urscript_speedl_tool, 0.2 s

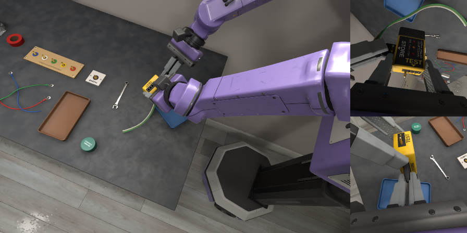R 19 497 374, -52 74 -43, -76 -16 63, 9. L -14 481 314, -40 70 59, -66 23 -72, 60. Camera 705, 8 91 42, 100 -9 0

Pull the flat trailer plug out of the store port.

speedl(in_tool([-0.012, 0.000, -0.016, 0.00, 0.00, 0.00]), a=5) # right
rq_move(255) # right
speedl(in_tool([0.001, 0.021, 0.000, -0.07, 0.01, 0.00]), a=5) # left
rq_move(120) # left
